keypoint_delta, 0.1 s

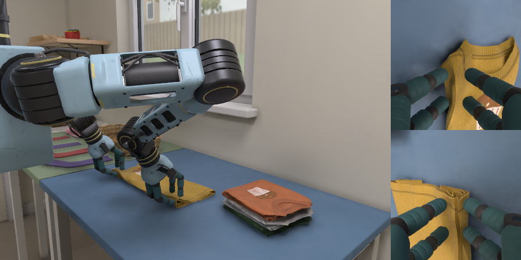R -65 361 824, 38 87 33, -65 50 -58, 17, tips 18 -17 131, 19 16 131, -19 16 131, -19 -16 131. L -278 361 1047, 37 87 33, 65 -50 58, 17, tips 19 17 131, 19 -16 131, -19 -16 131, -19 16 131. Base. Camera 392, 0 21 98, 100 -1 0

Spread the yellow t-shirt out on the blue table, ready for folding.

R500500498504495505494503496t500497499i500504500m500505501r500496501 L498500499505496504496503495t500504500i500496500m500495500r500504500 B500500500
